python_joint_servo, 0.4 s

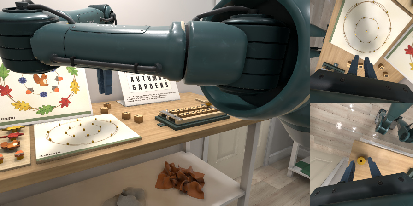R joints 100 73 -100 126 -88 88 22, 356 -291 29, 0 0 -100, -52 86 0, 38. L joints 94 58 -77 97 -85 105 -31, 464 302 119, -1 -2 -100, 95 30 -1, 18. Torso joints 276. Base. Camera -133 480 234, 83 -49 -25, -51 -86 2
right.servo_j([1.746, 1.267, -1.746, 2.196, -1.529, 1.536, 0.379])
right.gripper.move(0.038)
left.servo_j([1.634, 1.004, -1.352, 1.700, -1.479, 1.825, -0.547])
left.gripper.move(0.018)
torso.move(0.276)
base.move(0.000, 0.000, 0.000)

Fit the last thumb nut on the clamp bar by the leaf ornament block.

right.servo_j([1.774, 1.271, -1.814, 2.200, -1.548, 1.494, 0.376])
right.gripper.move(0.000)
